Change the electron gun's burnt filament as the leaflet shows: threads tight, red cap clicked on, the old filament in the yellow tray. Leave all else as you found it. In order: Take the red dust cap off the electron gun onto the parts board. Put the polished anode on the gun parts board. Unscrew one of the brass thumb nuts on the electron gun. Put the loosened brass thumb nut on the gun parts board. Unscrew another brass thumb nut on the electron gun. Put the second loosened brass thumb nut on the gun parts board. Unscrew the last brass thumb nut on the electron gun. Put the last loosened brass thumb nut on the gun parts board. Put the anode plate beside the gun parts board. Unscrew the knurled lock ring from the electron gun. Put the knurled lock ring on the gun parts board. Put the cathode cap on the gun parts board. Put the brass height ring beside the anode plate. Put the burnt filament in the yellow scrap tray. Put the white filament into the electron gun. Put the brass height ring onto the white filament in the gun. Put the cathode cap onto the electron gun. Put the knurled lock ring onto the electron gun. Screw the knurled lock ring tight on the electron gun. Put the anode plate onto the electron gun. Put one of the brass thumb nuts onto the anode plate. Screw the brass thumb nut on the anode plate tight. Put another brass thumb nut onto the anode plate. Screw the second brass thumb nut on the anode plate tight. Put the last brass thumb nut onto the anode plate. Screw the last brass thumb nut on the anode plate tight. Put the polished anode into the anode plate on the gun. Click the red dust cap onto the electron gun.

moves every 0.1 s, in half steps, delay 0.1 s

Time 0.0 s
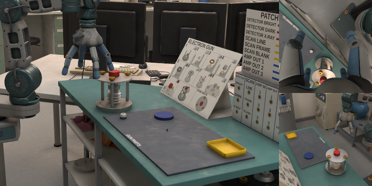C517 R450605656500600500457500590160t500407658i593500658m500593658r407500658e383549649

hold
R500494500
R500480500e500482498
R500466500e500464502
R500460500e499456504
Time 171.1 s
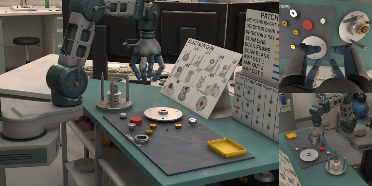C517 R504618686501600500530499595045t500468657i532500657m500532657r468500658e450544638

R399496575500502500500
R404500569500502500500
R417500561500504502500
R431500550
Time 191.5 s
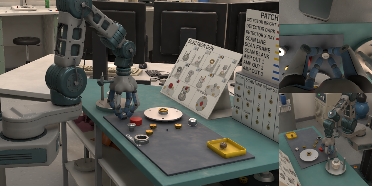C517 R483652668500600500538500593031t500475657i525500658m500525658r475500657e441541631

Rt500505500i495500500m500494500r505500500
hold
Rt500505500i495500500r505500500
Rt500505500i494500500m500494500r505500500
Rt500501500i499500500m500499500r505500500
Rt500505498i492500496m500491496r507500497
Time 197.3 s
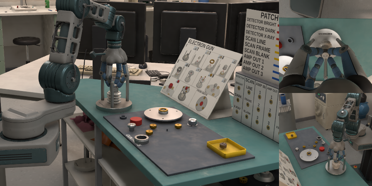C517 R472633709500600500535500594027t500476657i523500657m500523658r477500657e438544650

R500456498r492500500
R500436498
R514430488t500499500
R541438470m500501500
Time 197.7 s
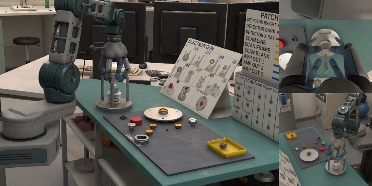C517 R472625709500600500535500594045t500468658i532500657m500532658r468500657e437543648

R573456449
R594482432
R603502426
R606508424500498500500
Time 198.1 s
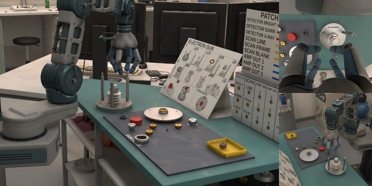C517 R485615700500600500535500594046t500468658i532500657m500532658r468500657e441543643

R603522428
R599542429
R590558436
R580566444
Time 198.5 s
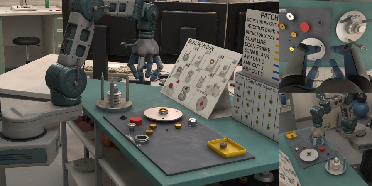C517 R507620684499600500534500594046t500467658i532500657m500532658r468500657e453545638

R567564452
R553554462500498498500
R534536475
R516516488
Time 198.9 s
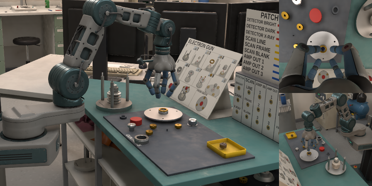C517 R522633674499600500534500594046t500467658i532500657m500532658r468500657e464549637

hold
hold
R500522502
R500544502
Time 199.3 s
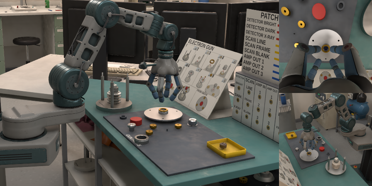C517 R524636672500600500534500594046t500467658i532500657m500532658r468500657e465549636

R498554502
R498550500e510510516
R500536500
R500522500
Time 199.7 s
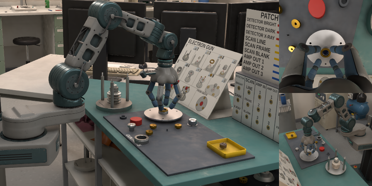C517 R524646673500600500534500594046t500467658i532500657m500532658r468500657e467551638

R500510498
hold
hold
Rt500506500i495500500m500494500r505500500
Rt500502499i498500499m500497499r502500499
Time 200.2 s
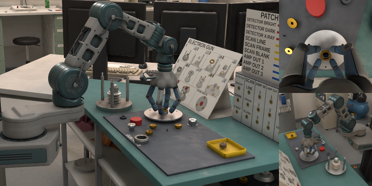C517 R524649673500600500534500594046t500467658i532500657m500532658r468500657e468552639

Rt500505498i493500498m500492497r507500498
Rt500505500i496500500m500495500r504500500
Rt500503501i497500501m500497501r503500501
R500500500t500497501i503500501m500503501r499500501
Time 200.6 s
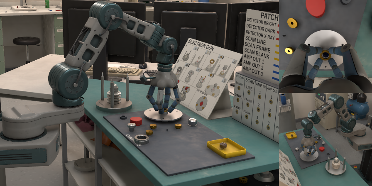C517 R524649673500600500534500594034t500473657i527500657m500526657r473500657e468552639

Rt500501498i496500498m500497498r503500498
Rt500506497i490500496m500490495r509500496
Rt500510496i485500494m500486494r514500494
Rm500487495
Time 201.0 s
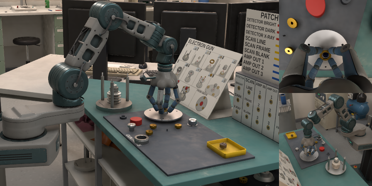C517 R524649673500600500534500594033t500474656i526500656m500525656r474500656e468552639

hold
Rm500487495
Rt500508497i487500495r513500495
hold
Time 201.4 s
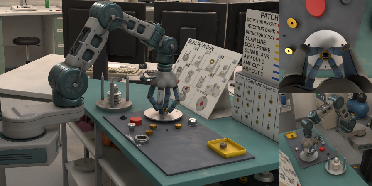C517 R524649673500600500534500594032t500474656i525500656m500525656r475500656e468552639

R500498500i486500494
R500492500
R498482500
R493466503
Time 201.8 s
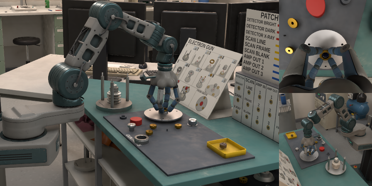C517 R524647673500600500534500594032t500474656i525500656m500525656r475500656e468552639

R486450510
R470434521
R454424533
R438414543
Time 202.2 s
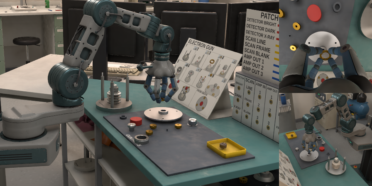C517 R520636676500600500534499594032t500474656i525500656m500525656r475500656e463549638

R427410551
R415422559
R406442566
R399468573
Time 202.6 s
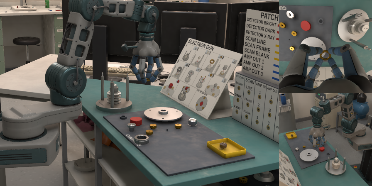C517 R503619687501600501534499594032t500474656i525500656m500525656r475500656e451544639

R395488574
R399498571
R410498564
R427500551500500502500
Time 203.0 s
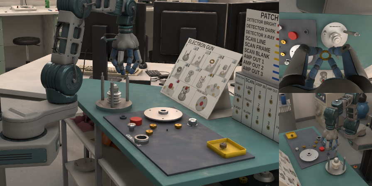C517 R482616702501600500534500594032t500474656i525500656m500525656r475500656e440543643

R443500539
R468500523
R489500508
hold
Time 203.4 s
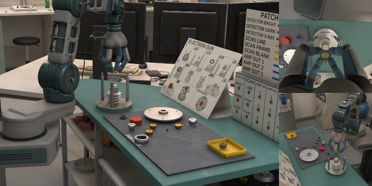C517 R472616709500600500534500594032t500474656i525500656m500525656r475500656e435543647

hold
hold
R500520498
R500542498502500498500
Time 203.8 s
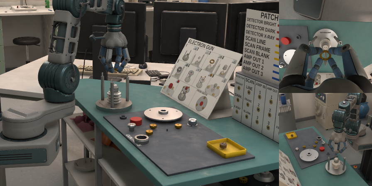C517 R472616709500600500534500594032t500474656i525500656m500525656r475500656e435543647

R500556500
R500558500504500499500
R500548500
R500534498502500498500
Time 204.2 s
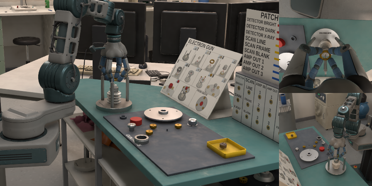C517 R472628709501600502534498594032t500474656i525500656m500525656r475500656e436543648

R500520500
R500514500
R500512500
R500512500
